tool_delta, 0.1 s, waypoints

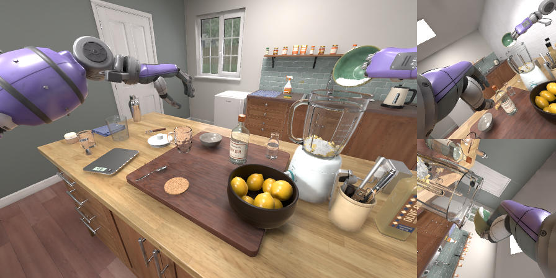R 466 33 479, 55 16 82, -82 -10 56, 0, tips 17 39 124, 20 54 126, 4 52 125, -12 56 122. L -72 102 478, 47 83 31, -69 56 -45, 34, tips 15 -22 124, 21 -71 125, 4 -71 125, -12 -72 122. Head 2 26. Camera 479, 0 44 90, 100 0 0

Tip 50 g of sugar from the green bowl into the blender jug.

R501498503500508505500t503535481i499479490m500491495r501496498 L500500500500500500501t500500500i500500500m500500500r500501500 E499500
